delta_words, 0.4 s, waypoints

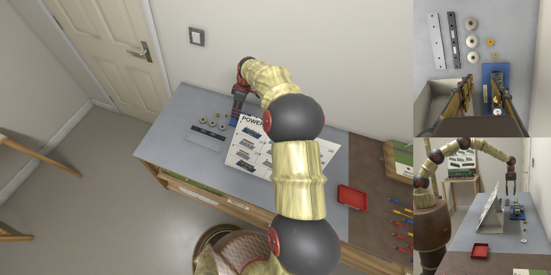R 164 740 577, -1 100 -1, 40 1 92, 47. Base. Camera 885, 0 87 49, 100 0 0

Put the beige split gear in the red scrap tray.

R right 122 down 22 away 9 tipaway 0
